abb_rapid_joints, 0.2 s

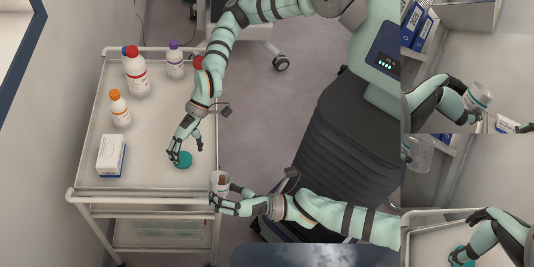R joints 12 59 -22 109 50 -52 68, 485 -310 879, 17 32 -93, 98 -15 12, 66, tips 12 0 104, 18 78 105, 3 79 105. L joints 61 21 -80 76 107 35 4, 539 -143 970, 17 -96 -24, -93 -7 -37, 38, tips 13 -11 104, 17 -61 105, 3 -61 105. Torso joints 293. Camera 820 82 1711, -40 -41 -82, -72 70 0
T_ROB_R: MoveAbsJ [12.0,58.8,-21.8,109.4,50.0,-51.6,68.2], vmax, fine, tool0;
T_ROB_R: g_MoveTo 66.4;
T_ROB_R: Set_thumb [12.4,-0.3,104.2];
T_ROB_R: Set_index [18.0,78.3,105.1];
T_ROB_R: Set_middle [3.3,79.1,105.1];
T_ROB_L: MoveAbsJ [61.5,20.6,-79.7,76.3,107.2,35.1,3.9], vmax, fine, tool0;
T_ROB_L: g_MoveTo 37.6;
T_ROB_L: Set_thumb [12.9,-11.0,104.5];
T_ROB_L: Set_index [16.6,-61.4,105.0];
T_ROB_L: Set_middle [3.4,-60.9,105.1];
Set_torso [293.0];

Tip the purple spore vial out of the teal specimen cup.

T_ROB_R: MoveAbsJ [5.7,54.9,-15.3,112.2,48.0,-39.9,70.5], vmax, fine, tool0;
T_ROB_R: g_MoveTo 66.2;
T_ROB_R: Set_thumb [12.6,-0.8,104.3];
T_ROB_R: Set_index [17.9,78.2,105.1];
T_ROB_R: Set_middle [3.2,78.8,105.1];
T_ROB_L: g_MoveTo 22.8;
T_ROB_L: Set_thumb [15.2,-43.2,95.3];
T_ROB_L: Set_index [16.8,-40.1,98.1];
T_ROB_L: Set_middle [3.3,-50.4,101.8];
